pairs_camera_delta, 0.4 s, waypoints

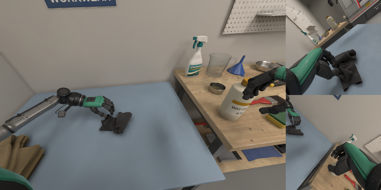R 299 19 286, -7 59 80, -35 -77 54, 30, tips 15 24 124, 21 69 125, 4 69 125, -13 70 122, -28 72 109. L -187 104 588, 43 67 60, -90 40 19, 24, tips 15 -27 124, 21 -66 125, 4 -66 125, -13 -67 122, -28 -69 109. Base. Head 14 33. Camera 1316, -3 -77 -63

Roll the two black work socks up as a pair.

R: position x=+0 y=+0 z=+0 grip=+1 thumb thumb_x=+0 thumb_y=+0 thumb_z=+0 index index_x=+0 index_y=+0 index_z=+0 middle middle_x=+0 middle_y=+0 middle_z=+0 ring ring_x=+0 ring_y=+0 ring_z=+0 little little_x=+0 little_y=+1 little_z=+0 | L: position x=-21 y=+10 z=-15 rotation rx=-1.6 ry=-10.6 rz=+16.4 grip=-1 thumb thumb_x=+0 thumb_y=+0 thumb_z=+0 index index_x=+0 index_y=+0 index_z=+0 middle middle_x=+0 middle_y=+0 middle_z=+0 ring ring_x=+0 ring_y=+1 ring_z=+0 little little_x=+0 little_y=+0 little_z=+0 | base forward=+0 left=+0 turn_left=+0.0
